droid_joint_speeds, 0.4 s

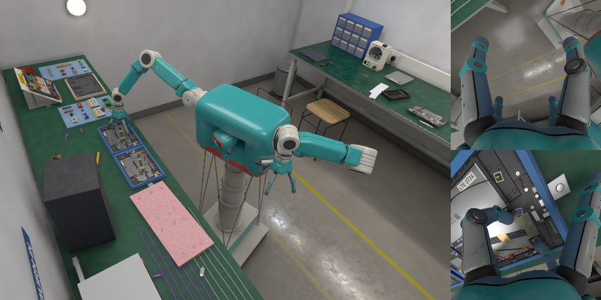R joints 18 115 -76 90 -41 32 -35, 216 -717 14, 14 -3 -99, -98 12 -15, 44, tips 0 -32 112, 95 0 110, 0 26 105, -94 0 110. L joints 115 102 -74 130 -51 103 -33, 269 343 338, 0 0 -100, 0 -100 0, 126, tips 0 73 123, 73 0 123, 0 -73 123, -73 0 123. Torso joints 406. Base. Camera 1041 604 1181, -62 -41 -67, -60 80 7

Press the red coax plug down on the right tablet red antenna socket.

[0.01, 0.08, 0.00, 0.05, 0.03, 0.02, -0.01, 0.53, 0.000, 0.000, 0.000, 0.000, 0.000, 0.000, 0.000, 0.019, 0.012, 0.000, 0.000, 0.000, 0.00, 0.01, 0.00, 0.00, 0.00, 0.00, -0.01, 0.00, 0.000, 0.000, 0.000, 0.000, 0.000, 0.000, 0.000, 0.000, 0.000, 0.000, 0.000, 0.000, 0.000, 0.000, 0.000, 0.000]
